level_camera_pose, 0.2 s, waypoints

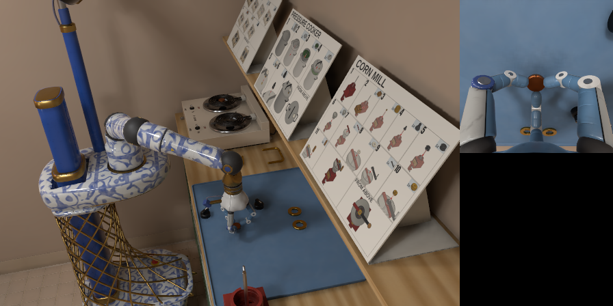R -54 1005 1193, 0 100 0, 33 0 94, 25, tips 0 -22 132, 18 11 132, -16 9 132. Base. Camera 1034, -4 52 86, 100 8 0
R486751548500600500533500594025t500500500i500500500m500500500 B500500500

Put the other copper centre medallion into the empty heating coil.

R486747561500600501533499594010t500503498i497497498m503498497
